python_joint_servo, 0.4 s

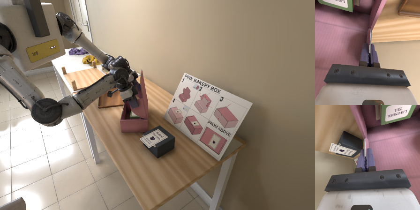R joints 47 15 -55 92 32 -91 42, 580 -42 954, 37 8 -93, -21 98 0, 2. L joints 34 23 -47 110 11 -101 66, 531 141 956, 51 16 -84, -32 95 -1, 2. Torso joints 499. Base. Camera 876 -778 1449, -20 82 -53, 97 24 0
right.servo_j([0.817, 0.264, -0.953, 1.600, 0.557, -1.582, 0.725])
right.gripper.move(0.002)
left.servo_j([0.594, 0.401, -0.828, 1.915, 0.200, -1.770, 1.149])
left.gripper.move(0.002)
torso.move(0.499)
base.move(0.000, 0.000, 0.000)

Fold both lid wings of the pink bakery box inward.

right.servo_j([0.678, 0.368, -0.998, 1.785, 0.305, -1.357, 0.815])
right.gripper.move(0.000)
left.servo_j([0.512, 0.456, -0.982, 1.995, -0.129, -1.638, 1.277])
left.gripper.move(0.000)
